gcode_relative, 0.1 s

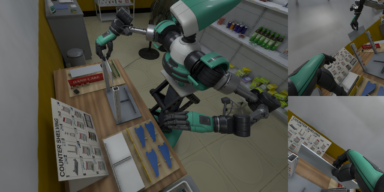R 480 -108 1166, 8 1 -100, 100 -3 8, 0, tips 15 39 124, 23 53 125, 6 53 125, -10 42 56, -22 41 51. L 304 347 1097, 35 -40 -85, -75 43 -51, 96, tips 15 12 123, 21 -106 124, 4 -106 125, -13 -107 122, -28 -104 102. Base. Camera 596 524 1582, -35 -56 -75, -90 43 9

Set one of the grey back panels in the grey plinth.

T1 G91 G1 X0.0 Y0.5 Z-1.1
